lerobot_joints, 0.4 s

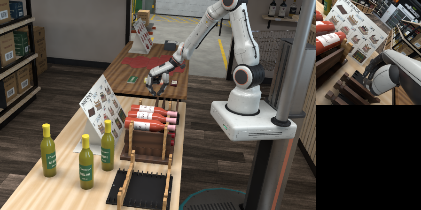R joints 59 18 127 68 33 -124, 420 -361 173, 3 -1 -100, 98 -18 3, 3, tips 22 56 173, 33 81 176, 8 80 175, -14 57 91, -30 56 82. Torso joints 584. Base. Camera 796 1380 897, -20 -89 -41, -98 19 6
{"j1.pos": 58.7, "j2.pos": 17.5, "j3.pos": 126.7, "j4.pos": 67.9, "j5.pos": 33.3, "j6.pos": -124.3, "grip.pos": 2, "thumb_x.pos": 22.3, "thumb_y.pos": 55.7, "thumb_z.pos": 173.0, "index_x.pos": 32.9, "index_y.pos": 80.5, "index_z.pos": 175.6, "middle_x.pos": 8.4, "middle_y.pos": 80.3, "middle_z.pos": 175.2, "ring_x.pos": -14.0, "ring_y.pos": 57.1, "ring_z.pos": 91.4, "little_x.pos": -30.2, "little_y.pos": 55.7, "little_z.pos": 82.2, "t1.pos": 584.3, "forward.pos": 0.0, "left.pos": 0.0, "turn_left.pos": 0.0}

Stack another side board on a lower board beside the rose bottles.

{"j1.pos": 60.1, "j2.pos": 23.0, "j3.pos": 124.6, "j4.pos": 77.2, "j5.pos": 29.1, "j6.pos": -127.6, "grip.pos": 14, "thumb_x.pos": 21.8, "thumb_y.pos": 46.2, "thumb_z.pos": 176.3, "index_x.pos": 33.2, "index_y.pos": 87.1, "index_z.pos": 177.6, "middle_x.pos": 9.4, "middle_y.pos": 87.3, "middle_z.pos": 178.2, "ring_x.pos": -14.0, "ring_y.pos": 57.1, "ring_z.pos": 94.5, "little_x.pos": -29.8, "little_y.pos": 55.4, "little_z.pos": 84.0, "t1.pos": 584.3, "forward.pos": 0.0, "left.pos": 0.0, "turn_left.pos": 0.0}
